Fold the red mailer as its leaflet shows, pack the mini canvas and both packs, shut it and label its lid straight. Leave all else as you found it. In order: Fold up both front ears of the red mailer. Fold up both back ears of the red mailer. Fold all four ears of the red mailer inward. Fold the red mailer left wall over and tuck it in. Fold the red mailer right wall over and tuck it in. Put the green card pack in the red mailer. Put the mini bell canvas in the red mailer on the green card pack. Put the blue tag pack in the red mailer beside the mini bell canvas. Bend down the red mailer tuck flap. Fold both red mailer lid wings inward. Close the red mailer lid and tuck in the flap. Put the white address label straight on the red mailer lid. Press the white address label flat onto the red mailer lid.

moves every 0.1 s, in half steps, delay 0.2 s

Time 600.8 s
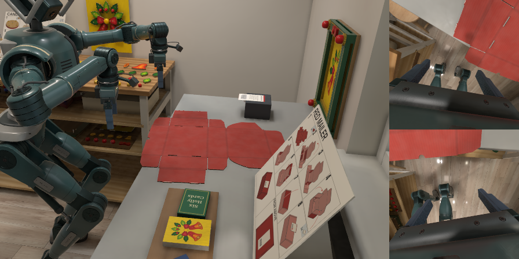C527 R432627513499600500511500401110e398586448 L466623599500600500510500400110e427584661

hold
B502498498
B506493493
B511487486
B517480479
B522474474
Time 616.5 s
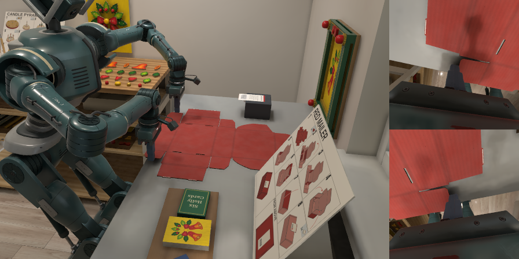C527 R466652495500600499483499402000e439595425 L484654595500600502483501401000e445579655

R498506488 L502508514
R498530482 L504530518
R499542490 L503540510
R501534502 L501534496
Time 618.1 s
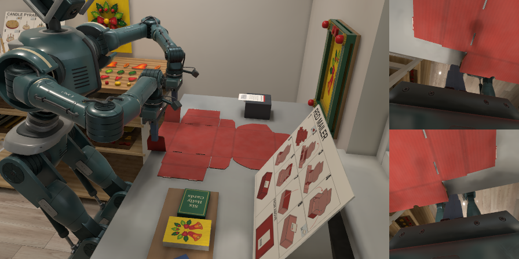C527 R469641508500600500483500401000e448590435 L481642581500600501483501401000e451574650

R509512554 L491514446
R507524548 L492524450e537498459
R507532542 L493532458
R504540524 L496538476
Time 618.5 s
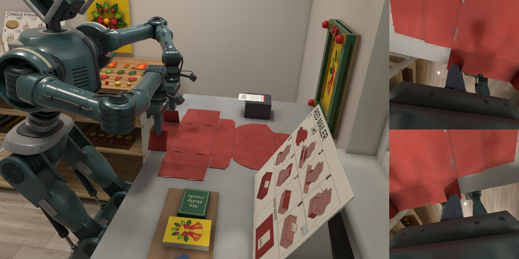C527 R471642520500600500483500401000e454590446 L479644569500600501483500401000e460573642

R501546508 L500544494
R499548498 L501548502
R499546496 L501548504
R499530496 L501532504
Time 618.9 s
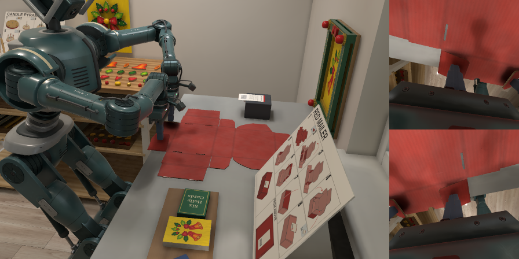C527 R471651524500600500483500401000e455595452 L479652565500600500483500401000e465575636

hold
hold
hold
hold
hold
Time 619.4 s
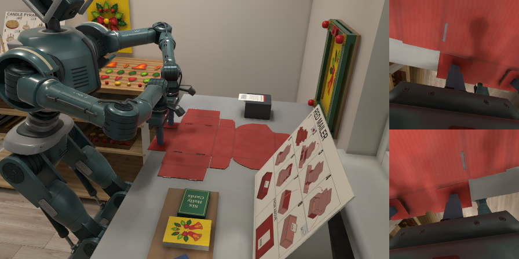C527 R471655524501600501483501401000e454597451 L479656565500600500483500401000e465578636

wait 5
R501506496 L501508504
R504488494 L506490504
R508464491 L511466507
R511434484 L514434512
R518420477 L522418516e483458514
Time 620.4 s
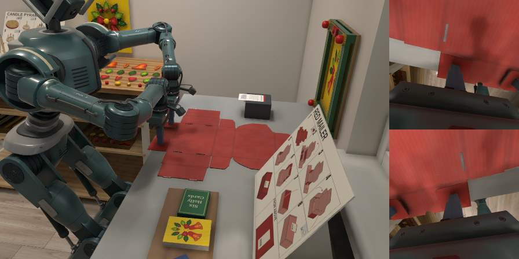C527 R472653523500600500483500401000e454597451 L479654566500600500483500401000e465578637

R548436467 L555436514
R579464458 L588464511
R591490445 L604490521
R588504434 L602504534
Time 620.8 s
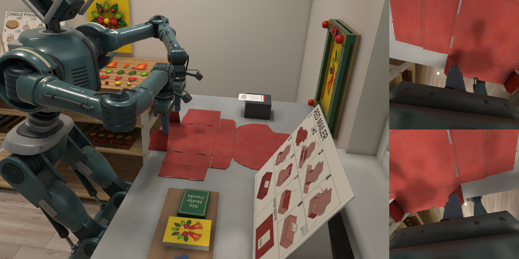C527 R479639518500600500483500401000e454589448 L488640569500600500483500401000e462571639

R581514425497500499500 L598512544
R578518422 L599516546e513508483
R577520420 L600520547e516506478
R575520421 L600520547
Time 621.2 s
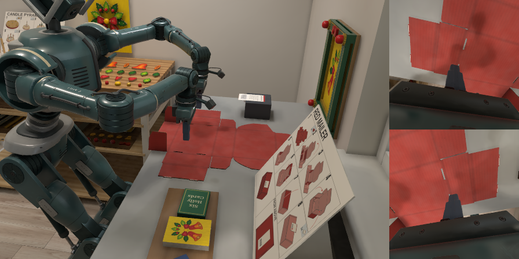C527 R497640504499600500483500401000e453588444 L509641576499600500483500401000e465573636

R574528425 L597528546
R573536432 L591538540
R560544451 L574546528
R543544469497500499500 L551546515
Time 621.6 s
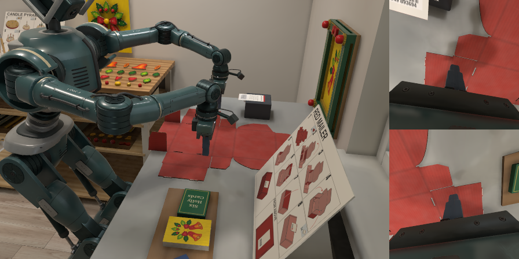C527 R513645487499600501483501401000e452589443 L530646586499600500483500401000e469575630

R523530486 L527530506
hold
hold
hold
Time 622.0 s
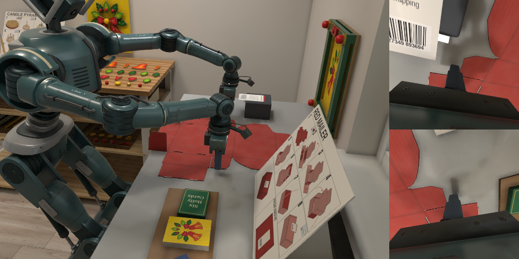C527 R521652481499600500483500401000e454592448 L540653589499600500483500401000e474582622

hold
hold
R503510503 L503510501
R508520504 L504520501
R506526504 L504526499
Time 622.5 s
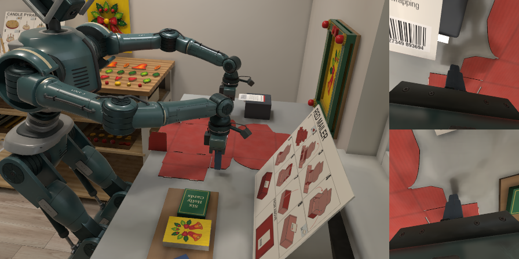C527 R521652482500600500483500401000e454592448 L540653589500600500483500401000e474582622

R501522504 L501524497
R502514514 L499514485
R506504523 L496504476
R504502524 L497500478
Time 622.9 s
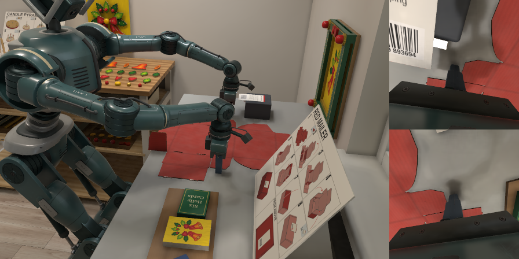C527 R522656482500600500483500402000e455594450 L540658589500600501483500401000e474584620

R501496515 L499494490
R501482508 L501482496e500484500
R501468510 L499468492
R502460514 L498460486
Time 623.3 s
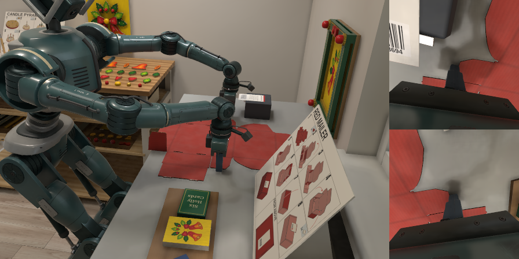C527 R522656485499600499483499402000e456594453 L540657586500600501483501401000e475584619

R502464514 L498462486
R501480502 L500482500
R496504487 L503506516
R496530482 L502530520
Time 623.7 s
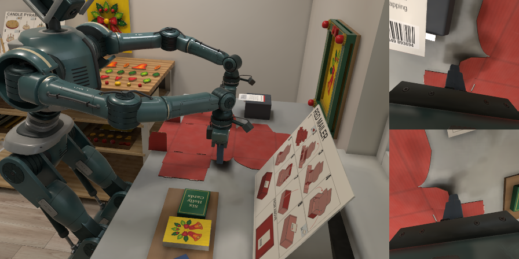C527 R523649487500600499483499401000e456590453 L540650584500600501483501402000e475580619

R499542490 L501540510
R501534504 L501534496
R502516514 L499516485
R503490516 L497488484
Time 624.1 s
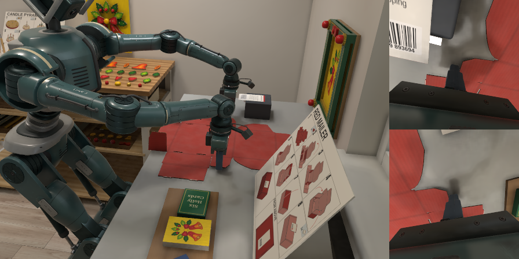C527 R522655484500600500483500401000e455593451 L540656587499600500483500401000e474583620

R502468514 L496470487
R503456522 L498458480
R503456528 L495454472
R505456536 L495456464e501470491
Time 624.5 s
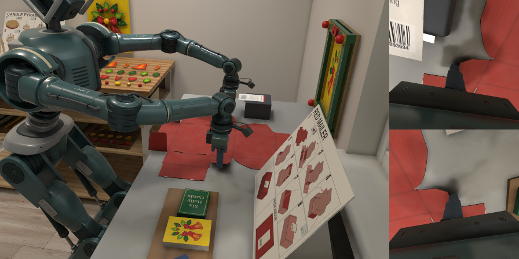C527 R523652486500600499483499402000e456592453 L539653585500600501483501401000e475582619

R506460544 L493460458
R509468552 L492468450
R508478558 L490478444
R509486560 L490486442
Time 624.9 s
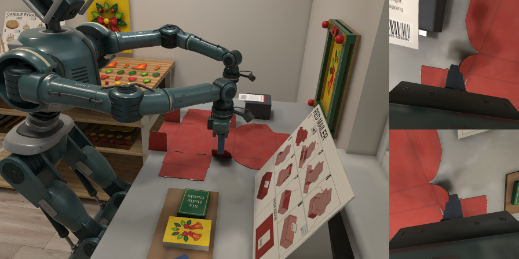C527 R524643492500600499483499401000e458587457 L538644578500600501483501401000e475577618

R510490558501500497500 L490492442
R510502558 L490504442
R510512556501500496500 L490514444
R508524550499500492500 L493524452
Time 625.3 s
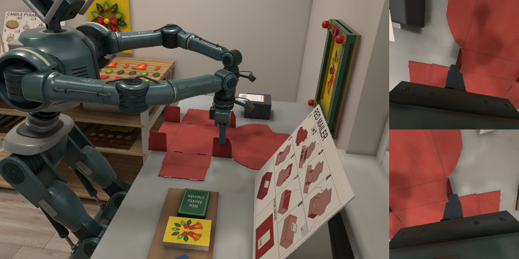C527 R526640505500600500483500401000e460586467 L536642566500600501483501401000e477576612

R507530540499500490500 L495532459
R504538524498500492500 L496540476e506516479
R502546508499500496500 L498546492e505518488
R499550498 L501550504e501518496
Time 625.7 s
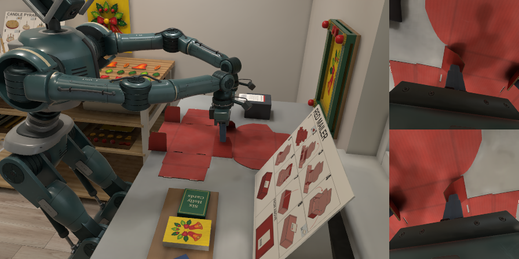C527 R527645515505600499483500401000e460587476 L535647556500600500483500401000e479578606

R499548496e498516501 L501550504e501524496
R499530496e494514496 L501530504
R501512497
R501512497500500500500
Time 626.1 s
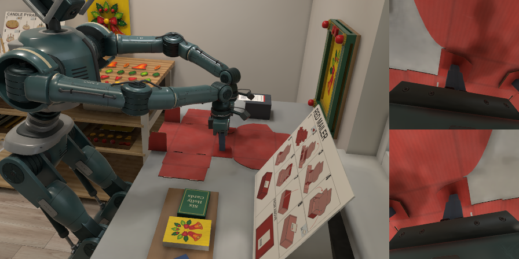C527 R527654515507600499483500401000e460592477 L535656556500600500483500401000e479582604

hold
hold
hold
hold
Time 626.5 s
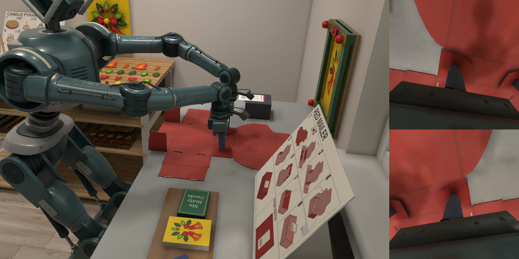C527 R527654515507600500483501401000e460592476 L535656556500600500483500401000e479583604

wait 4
R501508497 L501508502
R501490496499500503500 L501490504
R499466492499500504500 L501464508
R499432484500500506500 L503430516
R491414480501500508540 L509414520
R462436493501500508540 L538432521499500496500
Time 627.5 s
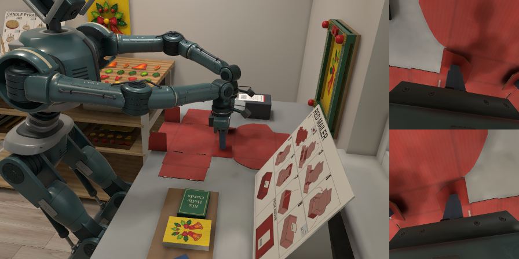C527 R527650514505600499483500401000e460591476 L535651557500600500483500401000e479581605

R431470514502500506540 L569464518499500490500
R418502533501500504540 L581502509498500482500e505506463
R421520547501500502540 L573528506496500476500e503514476
R426532558501500502540 L542542507496500482500
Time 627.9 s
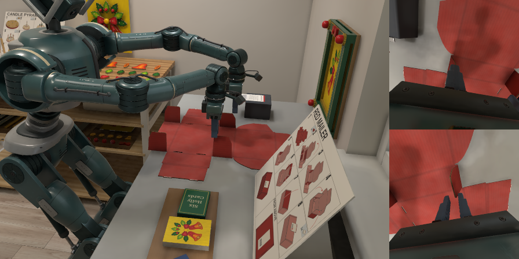C527 R517638514501600500483500401025e460585467 L545639561505600499483500401000e479576604

R433536564501500502540 L509544508499500492500
R438538567503500501540 L495528504
R444538567502500499540 L496510501499500498500
R457532554500500500539
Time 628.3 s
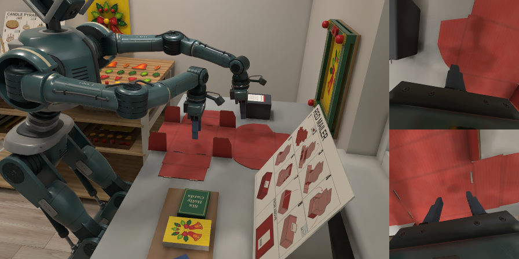C527 R502645526500600500483500401061e459588464 L552647563515599498483501401000e480580602

R469524540 L500500500
R483512520
R494504508
hold
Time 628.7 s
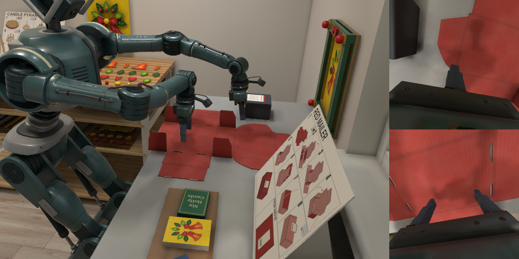C527 R494651536500600500483500401097e460592470 L551648563515599497483500401000e479580603

hold
R500516500 L494500500
R497532499 L488500502
R497538499 L486500502
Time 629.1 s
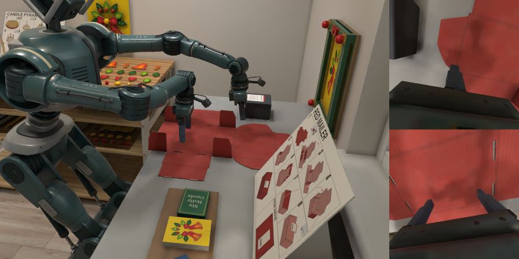C527 R494652537500600500483500401104e460593470 L551648563515599497483500401000e479580603

R502534499 L484498503
R502526499 L480490502499500498500
L476482504499500496500
L469472508500500494500
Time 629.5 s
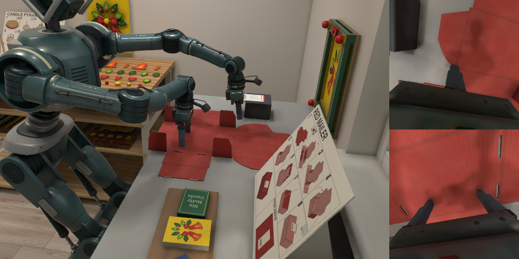C527 R494656537500600499483499401104e459595471 L548647563516599497483500401000e479579606

L461468509500500494500
L450474508498500494500
L442482510499500496500e474474555
R502526499 L439492512501500496500e471478554
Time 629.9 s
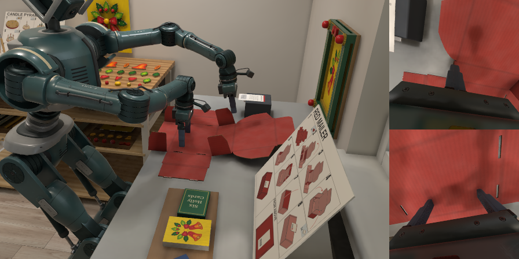C527 R493656537500600499483499401104e459595471 L541640564522597497483500401000e476574616

L436502510501500496500e472484549
L439514512499500496500
L443520512499500496500
L451526510499500496500
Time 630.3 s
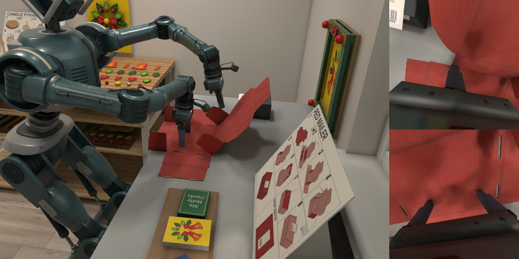C527 R493656537500600499483499401104e459595471 L529636566529596496483500401000e470570627

L463528508499500498500
L478522505500500500500
L497514503
L522498497502500506500
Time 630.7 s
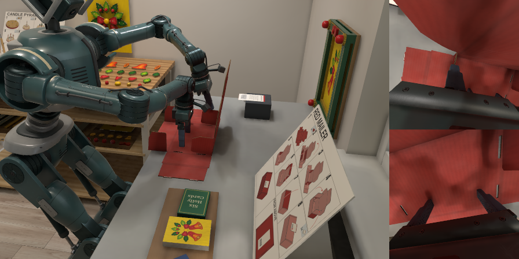C527 R493656537500600499483499401104e459595471 L519639568533594494483500401000e465570635

L546486493503500510500
L564488490501500510500
L568498490501500510500
L566508491501500510500e531504446
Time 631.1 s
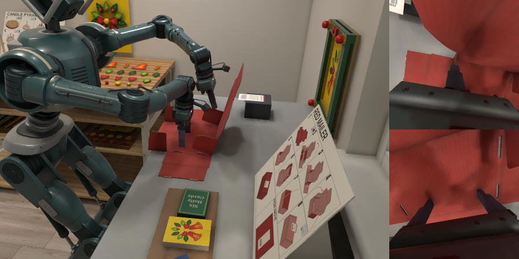C527 R493656537500600499483499401104e459595471 L525637567529596495483500401000e467570632

R502522499502500499460 L563508488501500510500
R502502499502500499460 L548490478
R502476499502500499460 L527472468501500504500
R500438494500500494460 L500476460502500508500
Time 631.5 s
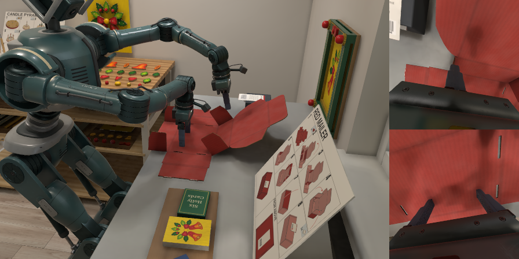C527 R494656536500600499483499401097e459595471 L538637564522597496483500401000e473571622

R495412485499500484460 L478490457502500514540
R490420470496500470463 L467504456504500520540
R486438456493500458500e491462440 L462508455503500522540
R482456451493500452500e488470439 L457512457502500520540
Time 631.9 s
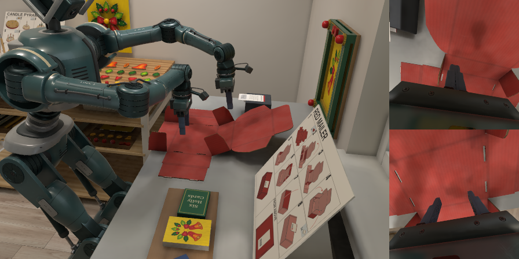C527 R493643534508600499483500401060e460589467 L536633556515599498483500401004e476570613

R479470454492498450500 L452516463503500516540e505504475
R478484457490498451500 L447524473503500510540
R477486461492500450500 L447522479501500504540
R472498467493500452500 L448534490501500502540
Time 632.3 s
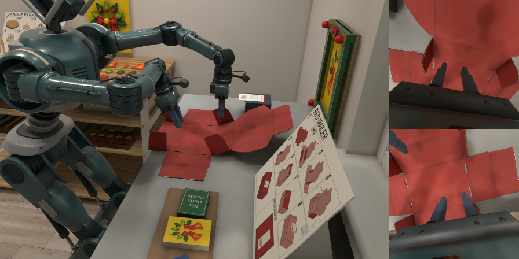C527 R489634524543590493484500401036e457582455 L527636548501600500483501401040e478571605

R470504474493500452500 L453540492499500503540
R469510476490500451500e509490529 L467550494499500503540
R468512479491500453500e514476550 L480554496500500500533
R475508483494500462500e513476553 L491548497
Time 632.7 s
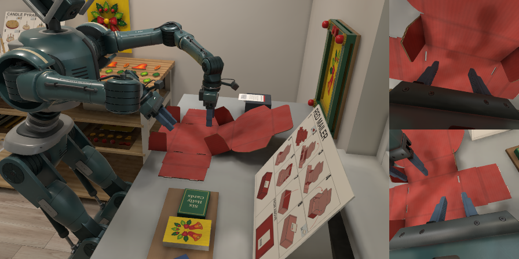C527 R484634517572568488483500401036e456579451 L516643545500600500483500401076e478572608

R483506487497500472500e510482549 L497536499
R491504492499500484500e506488532 L500520500
hold
hold
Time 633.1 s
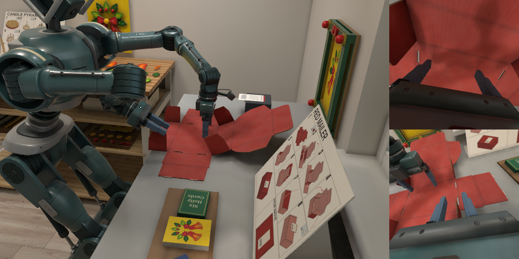C527 R479635514588546486484500401036e459575461 L515652545500600501483501401105e478577608

hold
hold
hold
R499502503
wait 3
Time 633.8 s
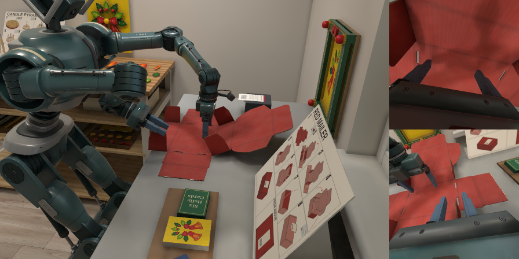C527 R479636514588545486484500401036e459574463 L515653545500600500483500401105e478577608

R500532500e504508518 L500516500
R502564499 L501534502
R506578500 L501542502
R508572499 L500534500
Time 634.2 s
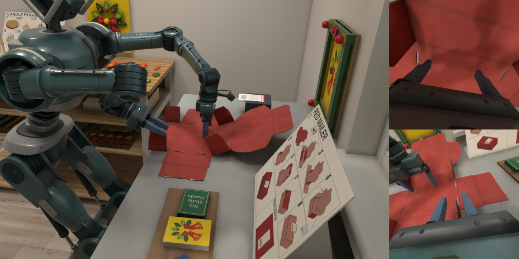C527 R479638514588545486484500401036e459575465 L515654545500600500483500401105e478578607

R510544499501500504500 L499526498
R518514498501500508500
R527494493502502518500
R535488493504500530500
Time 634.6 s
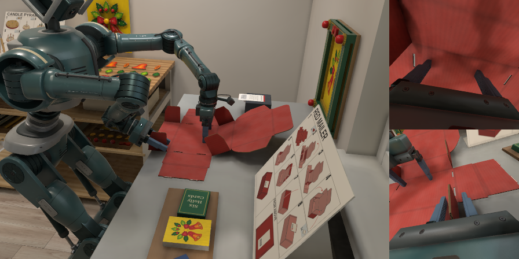C527 R480651514588545486484500401036e460583468 L515657545501600500483501401104e479580607

R542490493505500536500
R547494491505500536500 L499528498
R554500491504500532500
R560506489505500528500
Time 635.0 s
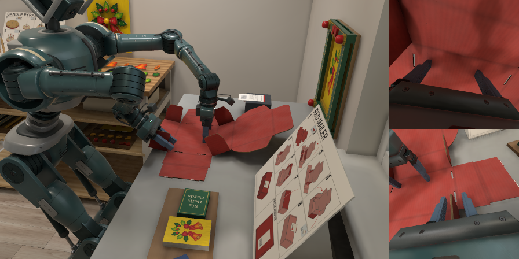C527 R486650513578561487483500401036e458575459 L515657545501600500484500401104e479580607

R560514489506500523500
R557520488504500520500
R550528486501502515500
R542530488499500509500
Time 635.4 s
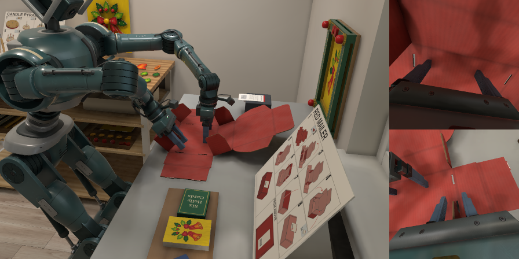C527 R496648512563577490484501401036e456570452 L515657545501600500484501401104e479580607

R533528491
R527526493
R521524493499500498500
R513522496 L498522501501502502460
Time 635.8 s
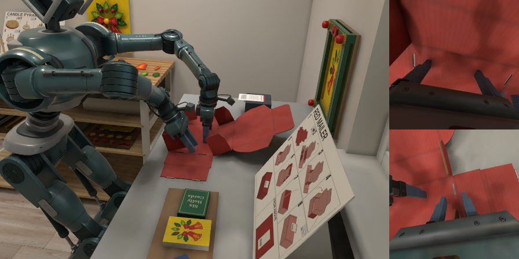C527 R504651510556582491483500401036e456571452 L515657545501600500484501401104e479580607

R508518498 L498490501501502502460e499488503
R501516497 L498454501501502502460e496466508
L509412503497502499460
L524398509499500496460
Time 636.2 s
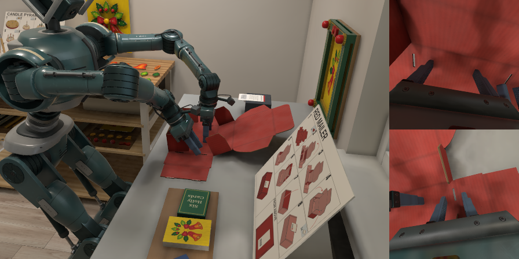C527 R508653509556583491483501401036e456572452 L515657545500600501483501401090e479579607

R496512499 L554414522499500492460
L576436534499500490460
L584454551498500488460
L577468561499500490460e494490515
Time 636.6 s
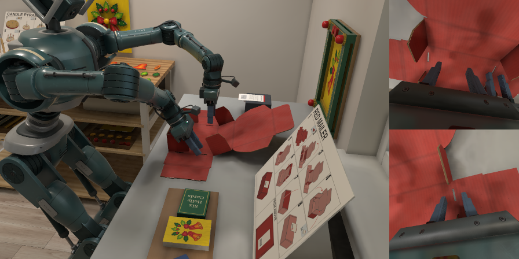C527 R508653509556583491483501401036e456572452 L521638547503600500483501401054e477571609

L552490569498500494464e490496528
L528510567499500496500
L510528545
L499534517
